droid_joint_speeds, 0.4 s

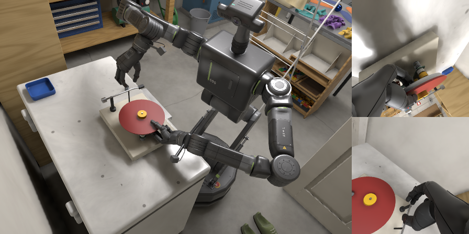R joints 127 59 -89 124 -97 95 -106, 428 -234 1079, 0 0 -100, 98 -19 0, 30, tips 15 24 124, 24 69 125, 6 69 125, -10 40 66, -22 39 59. L joints 79 39 -86 109 113 -27 139, 445 -80 953, 4 -97 24, -1 24 97, 15, tips 15 -32 125, 24 -62 126, 6 -62 125, -10 -40 66, -21 -39 59. Torso joints 224. Base. Camera 914 362 1756, -54 -38 -75, -67 74 10

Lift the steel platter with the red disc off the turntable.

[0.00, 0.00, 0.00, 0.00, 0.00, 0.00, 0.00, 0.69, 0.000, 0.000, 0.000, 0.000, 0.000, 0.000, 0.000, 0.000, 0.000, 0.000, 0.000, 0.000, 0.000, 0.000, 0.000, 0.00, 0.00, 0.00, 0.00, 0.00, 0.00, 0.00, 1.00, 0.009, -0.072, -0.034, -0.006, 0.044, -0.014, -0.001, 0.032, -0.017, 0.000, 0.000, -0.008, -0.001, 0.000, -0.006, 0.000, 0.000, 0.000, 0.000]
